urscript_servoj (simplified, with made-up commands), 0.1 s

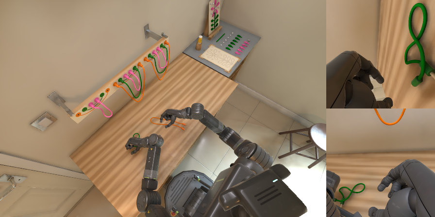R joints 17 29 -3 123 48 -77 51, 465 -173 204, 13 69 -71, 98 -18 0, 18, tips 15 24 125, 15 70 125, 6 43 74, -10 40 66, -21 39 60. L joints 48 -2 -63 68 -21 -99 30, 552 70 73, 8 75 -65, -100 7 -5, 16, tips 15 -25 124, 16 -68 125, 6 -43 74, -10 -40 66, -21 -39 59. Torso joints 333. Base. Camera 208 109 1100, 32 -35 -88, -77 -64 -2
right: servoj([0.2954, 0.5000, -0.0463, 2.1389, 0.8308, -1.3424, 0.8901])
right: rq_move(207)
right: set_thumb([0.015, 0.024, 0.125])
right: set_index([0.015, 0.070, 0.125])
right: set_middle([0.006, 0.043, 0.074])
right: set_ring([-0.010, 0.040, 0.066])
right: set_little([-0.021, 0.039, 0.060])
left: servoj([0.8369, -0.0433, -1.1028, 1.1955, -0.3665, -1.7335, 0.5200])
left: rq_move(213)
left: set_thumb([0.015, -0.025, 0.124])
left: set_index([0.016, -0.068, 0.125])
left: set_middle([0.006, -0.043, 0.074])
left: set_ring([-0.010, -0.040, 0.066])
left: set_little([-0.021, -0.039, 0.059])
set_torso([0.333])
set_base([0.000, 0.000, 0.0000])

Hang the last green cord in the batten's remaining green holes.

right: servoj([0.2954, 0.4998, -0.0452, 2.1390, 0.8317, -1.3421, 0.8901])
right: set_index([0.015, 0.070, 0.126])
right: set_middle([0.007, 0.044, 0.073])
left: servoj([0.8399, -0.0356, -1.1301, 1.1937, -0.3470, -1.7127, 0.5307])
left: rq_move(212)
left: set_index([0.015, -0.068, 0.125])
left: set_ring([-0.010, -0.040, 0.065])
left: set_little([-0.022, -0.039, 0.059])
